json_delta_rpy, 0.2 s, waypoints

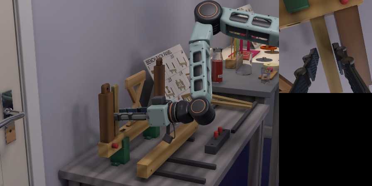R 578 287 937, 98 7 -17, -7 100 0, 34. Base. Camera -190 1494 1419, 48 -83 -28, -87 -50 -2

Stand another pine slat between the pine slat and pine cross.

{"arm": {"position": {"x": 0.1, "y": -0.1, "z": 0.2}}, "base": {"forward": 0.2, "left": 0.0, "turn_left": 0.0}}
